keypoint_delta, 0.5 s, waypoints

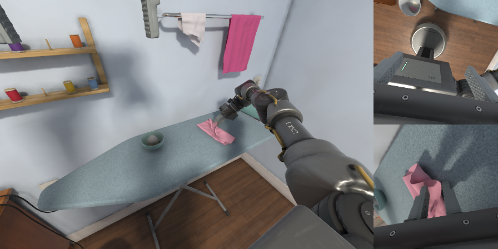R 182 487 705, -64 77 2, 75 62 23, 24. L -93 1 163, 0 100 0, 88 0 48, 110. Camera 1391, 0 58 81, 100 0 0

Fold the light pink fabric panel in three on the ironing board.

R500500500518515506482486495 L500500500
